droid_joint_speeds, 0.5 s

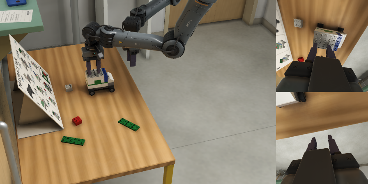R joints -19 11 -31 113 -21 -91 55, 242 -80 82, 0 0 -100, -2 -100 0, 41. L joints 13 -8 -26 82 -11 -97 -53, 455 8 124, 0 0 -100, -100 2 0, 33. Torso joints 518. Base. Camera 751 1492 1183, -26 -74 -62, -95 31 3

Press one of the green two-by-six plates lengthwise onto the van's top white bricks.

[0.01, 0.00, -0.02, -0.01, 0.00, 0.00, 0.01, 0.56, -0.01, 0.01, 0.01, 0.02, 0.00, -0.01, -0.01, 0.64, 0.000, 0.000, 0.014, 0.022]
